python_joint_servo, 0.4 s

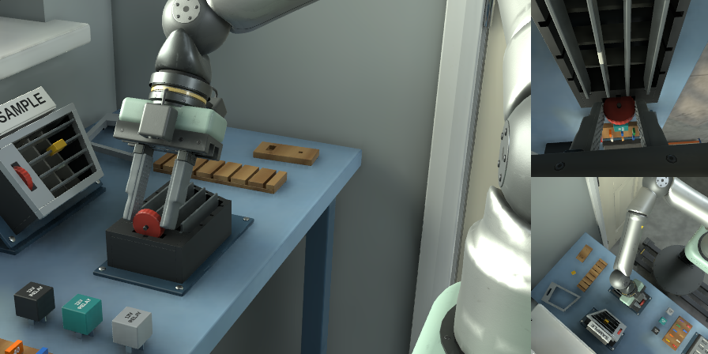R joints 78 66 70 110 146 -58 93, 462 -116 71, -2 56 -83, -100 -2 1, 34. Torso joints 504. Base. Camera 40 609 487, 34 -85 -41, -93 -38 2
arm.servo_j([1.363, 1.148, 1.229, 1.912, 2.551, -1.005, 1.623])
arm.gripper.move(0.034)
torso.move(0.504)
base.move(0.000, 0.000, 0.000)

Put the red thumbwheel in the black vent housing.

arm.servo_j([1.373, 1.195, 1.227, 1.887, 2.572, -1.025, 1.586])
arm.gripper.move(0.030)
